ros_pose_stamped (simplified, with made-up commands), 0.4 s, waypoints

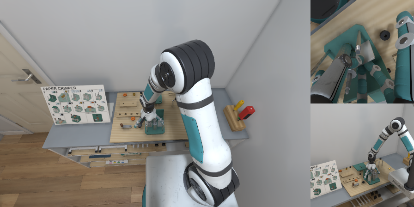R 448 207 115, 3 1 -100, 100 8 4, 1, tips 0 -7 146, 94 -31 144, 6 8 147, -6 7 147, -90 -29 145. Base. Camera 15 185 905, 59 -3 -81, -5 -100 0
pose: {position: {x: 0.4482, y: 0.2069, z: 0.1154}, orientation: {x: 0.678, y: 0.735, z: 0.016, w: 0.009}}
gripper: {position: 0.0015}
thumb: {thumb_x: 0.0000, thumb_y: -0.0072, thumb_z: 0.1461}
index: {index_x: 0.0936, index_y: -0.0306, index_z: 0.1437}
middle: {middle_x: 0.0058, middle_y: 0.0078, middle_z: 0.1469}
ring: {ring_x: -0.0058, ring_y: 0.0072, ring_z: 0.1472}
little: {little_x: -0.0903, little_y: -0.0289, little_z: 0.1451}
base: {forward: 0.0000, left: 0.0000, turn_left: 0.000}

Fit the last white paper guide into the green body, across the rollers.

pose: {position: {x: 0.4482, y: 0.2070, z: 0.1154}, orientation: {x: 0.678, y: 0.735, z: 0.018, w: 0.013}}
gripper: {position: 0.0022}
thumb: {thumb_x: 0.0000, thumb_y: -0.0083, thumb_z: 0.1461}
index: {index_x: 0.0940, index_y: -0.0309, index_z: 0.1432}
middle: {middle_x: 0.0058, middle_y: 0.0088, middle_z: 0.1469}
ring: {ring_x: -0.0058, ring_y: 0.0082, ring_z: 0.1471}
little: {little_x: -0.0903, little_y: -0.0288, little_z: 0.1452}
base: {forward: 0.0001, left: 0.0000, turn_left: 0.000}
